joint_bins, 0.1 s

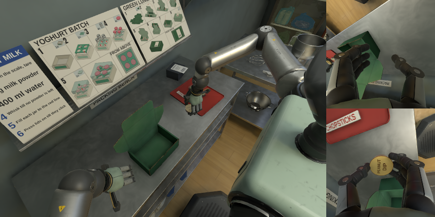R joints 102 54 -112 119 -73 -10 -6, 490 -273 133, 18 -4 -98, -92 34 -18, 48, tips 0 -32 144, 23 27 146, 0 34 147, -23 27 146. L joints 119 68 -124 124 -57 9 24, 472 253 197, 16 -34 -93, 54 82 -20, 52, tips 0 36 145, 23 -34 147, 0 -34 147, -23 -34 147. Torso joints 761. Base. Camera 174 314 886, 44 -49 -76, -77 -63 -4

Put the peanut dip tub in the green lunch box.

127 121 129 129 130 127 116 68 128 128 128 128 128 128 128 128 128 128 128 128 128 128 128 128 128 128 128 106 128 128 128 128 128 128 128 128 128 128 128 128 128 128 128 128
